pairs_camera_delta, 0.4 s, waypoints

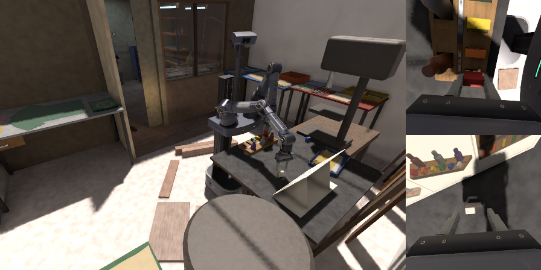R 528 223 1362, 2 88 47, -95 15 -25, 63. L 564 -31 1798, 0 86 51, -58 -42 70, 43. Base. Camera 1759, 0 -86 -51

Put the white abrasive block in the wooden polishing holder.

R: position x=+0 y=+5 z=+3 grip=-3 | L: position x=+0 y=+2 z=+0 grip=-5 | base forward=+0 left=+0 turn_left=+0.0
